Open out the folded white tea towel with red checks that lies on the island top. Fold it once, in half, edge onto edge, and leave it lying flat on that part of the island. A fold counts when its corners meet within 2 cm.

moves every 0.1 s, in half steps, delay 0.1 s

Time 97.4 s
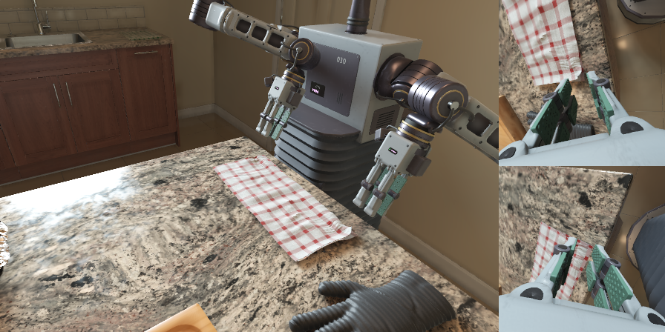C531 R517598475463590477577544547028e466528555 L566598388468594488578534553028e672591412

hold
hold
hold
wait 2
R499498497 L499498504
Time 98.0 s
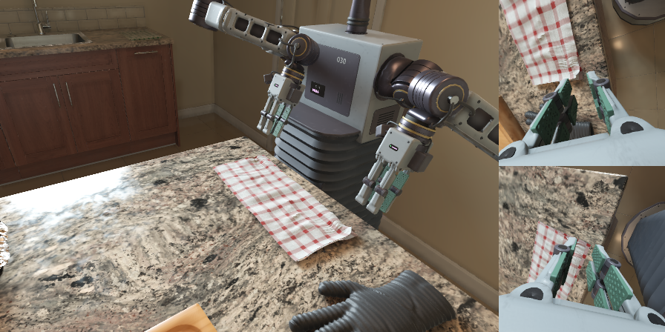C531 R517597475465591479578541548028e466529556 L567596388470595489579531553028e671589410

hold
hold
hold
R501490504501500496540 L503490505501500496540
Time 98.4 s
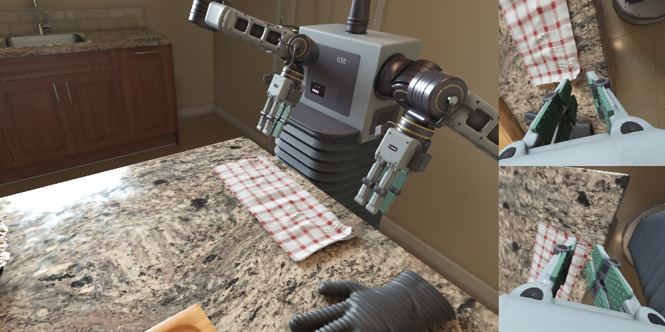C531 R517597474465591479578541548028e466529556 L567597388470595489579531553028e671589410

R500482506505500491540 L503480505502500492540
R499468508509500484540 L502466507504500487540
R500458513513500479540 L503456511506500481540
R499448515515500473540 L504448512507500477540
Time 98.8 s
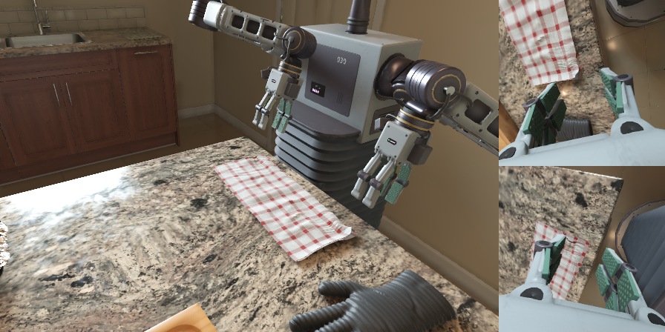C531 R517592475473595483581532549067e465529558 L567592389477597491581524554077e669585406

R499446515518500472540 L506446515508500475526
R500446513518500472540 L506446515507500477500
R503452511514500475500e498502508 L504452512509500480500
R501466509510500482500 L504464508507500485500
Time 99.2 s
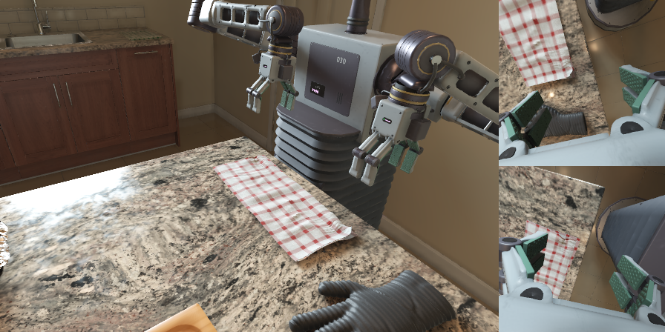C531 R517581477493600496585509552111e463531562 L568581391494600497583507555112e662569398

R502478507506500487500 L504476508503500490500
R503490505 L503488505502500494500
R501494504
hold
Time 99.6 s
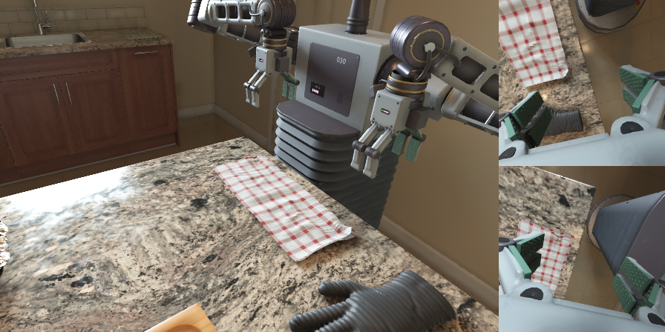C531 R517578478501600500585500552112e463532563 L568577392500600500583500555112e659562395

hold
L507502498497506503460
L513508492494514504460
L526516479490526505460
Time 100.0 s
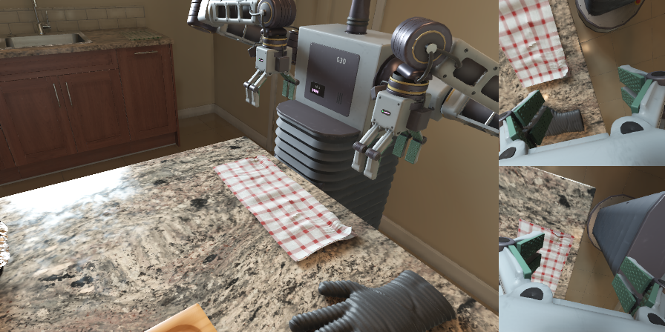C531 R517578478500600500585500552112e463532563 L569578391499600499585501552104e660563396

L535524469487536506460
L541530465485542508500e537570535
L541534465480546508500e542564545
L539538464479546506500e548552552
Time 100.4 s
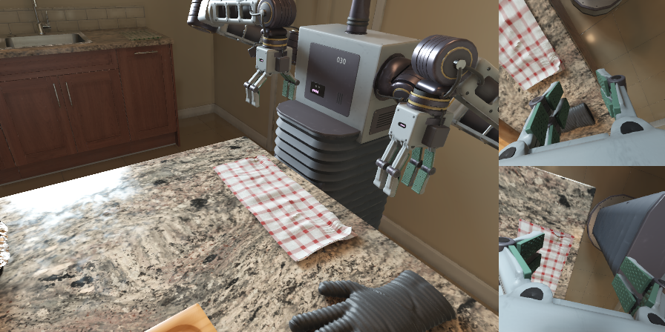C531 R517578478500600500585500552112e463532563 L576584384492599491596510527056e665576401

L536542466478546503500e551540557
L533546469478546503500e547540562
L528550471476546503500
L523552474477544501500
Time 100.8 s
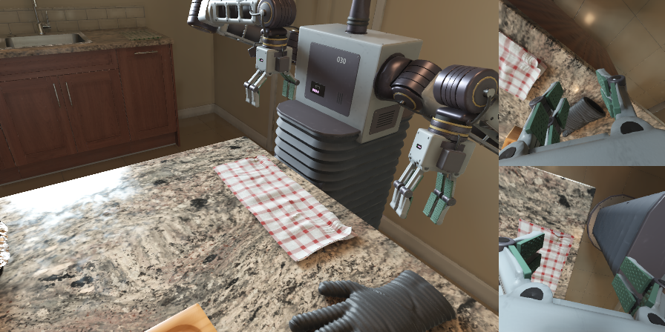C531 R517578478500600500585500552112e463532563 L584595376484597480599515491056e676587414

L519550481479540499500
L513538487483530501500
L506524496487518500500e509524530
L502508501494508500500e501514511
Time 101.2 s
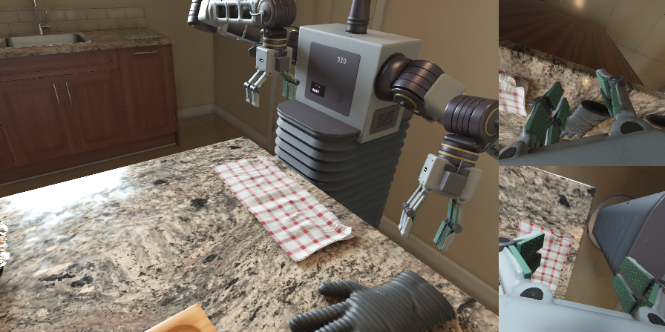C531 R517578478500600500585500552112e463532563 L588605372477593472593512464056e682596426

Le498504499
hold
hold
L489494507503498497460
L475492513508498494460
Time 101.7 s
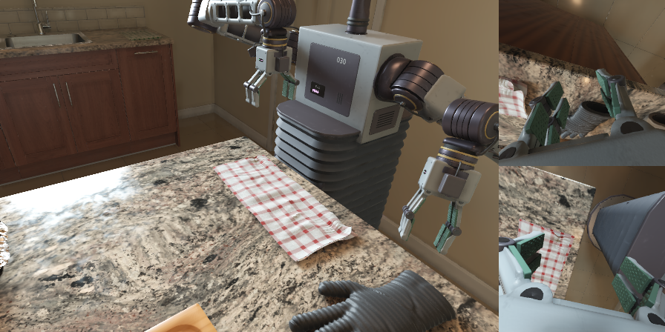C531 R517578478500600500585500552112e463532563 L588606372477593471592511462056e682598428

L456488519513498492460
L441486525516496489460
L436484528518496485477
L436484528518496485500
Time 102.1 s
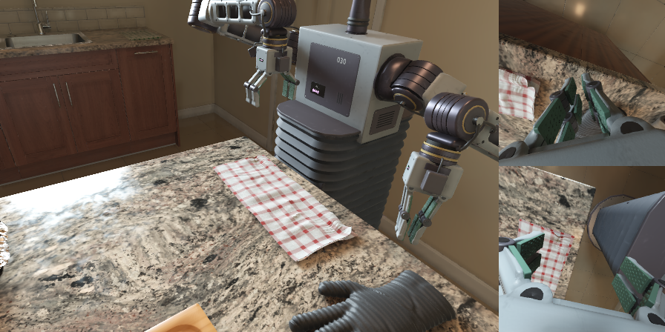C531 R517578478500600500585500552112e463532563 L579604375483596479593509465002e676589415

L438484528519496487500
L439486526519496487500
L441490525516496489500
L439494524516496489500
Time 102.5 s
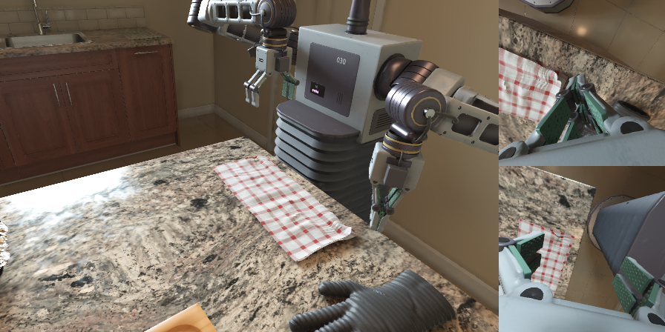C531 R517578478500600500585500552112e463532563 L565602380495600492595503469000e664571399

L432502526513498494500
L423514530
L439532524
L468546515
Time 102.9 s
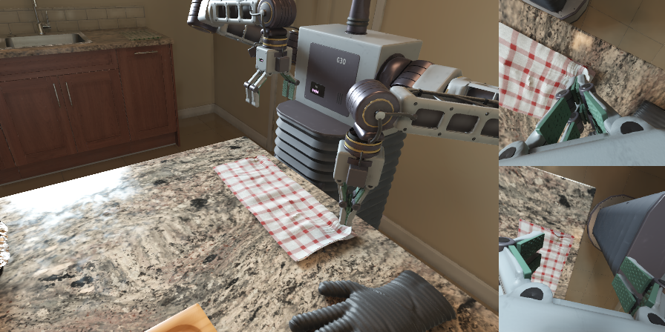C531 R517578478500600500585500552112e463532563 L550603385501600500596499471000e650553391

L497542503
L513530498
L520514496
L520504498
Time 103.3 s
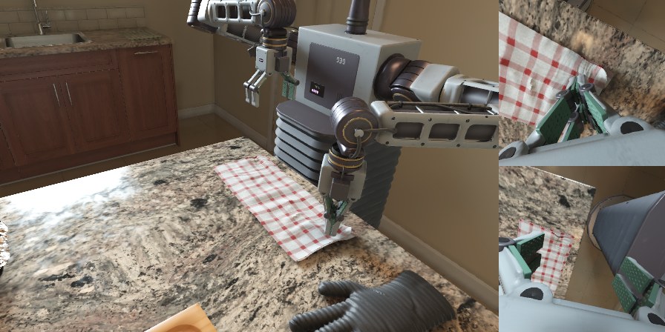C531 R517578478500600500585500552112e463532563 L547612386500600500596500471000e648552390

L522500497
L525500494
L527500494
L527498494
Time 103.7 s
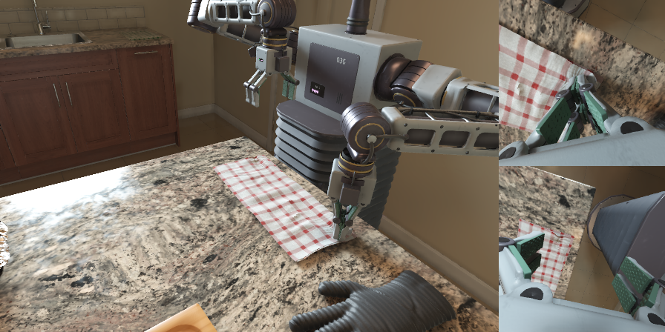C531 R517578478500600499585500552112e463532563 L552613385500600500596500470000e653557392

L525498495
L520498496
L513502498
L506504500
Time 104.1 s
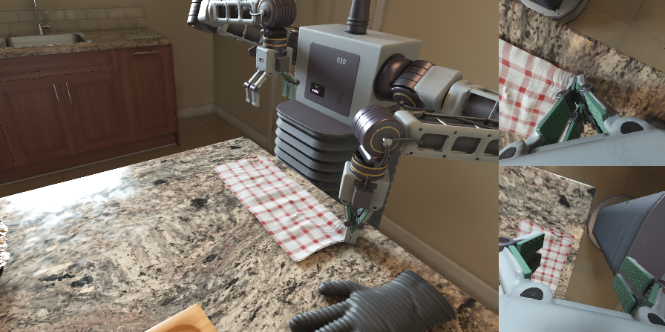C531 R517578478500600500585500552112e463532563 L557614383500600500596500470000e657562394

hold
L501500503
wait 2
L503494503
L504484501
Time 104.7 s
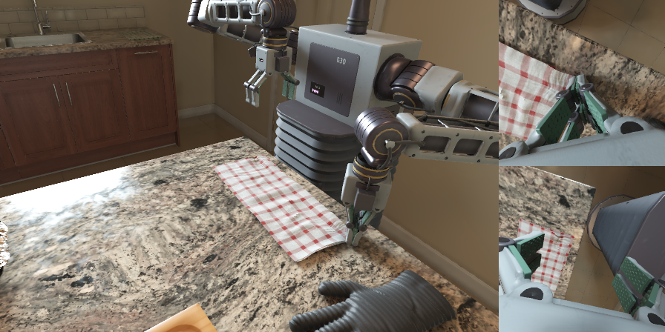C531 R517578478500600500585500552112e463532563 L558614383500600500596500471000e658563395

L508472501
L515464499
L525462495
L532466493
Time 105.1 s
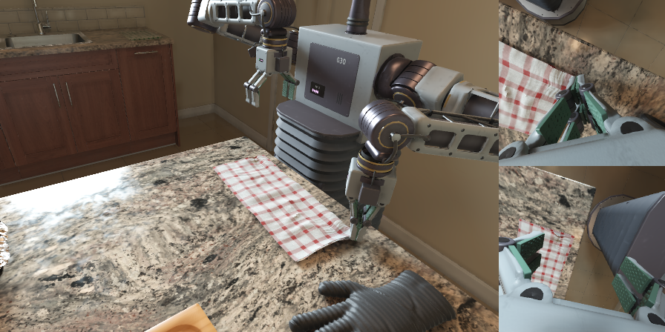C531 R517578478500600500585500552112e463532563 L560610382500600500596500471000e659564395

L530476493
L523486495
L513494498
hold
